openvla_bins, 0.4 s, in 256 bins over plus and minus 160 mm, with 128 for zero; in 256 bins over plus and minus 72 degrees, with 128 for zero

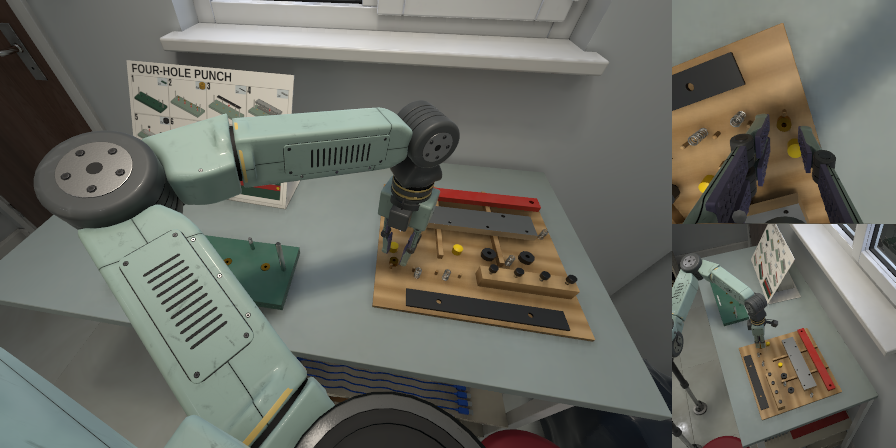R 120 48 573, 0 69 73, -87 -35 34, 29. Base. Camera 505, 0 -69 -73

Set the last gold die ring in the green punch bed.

128 140 140 128 128 128 62 128 128 128
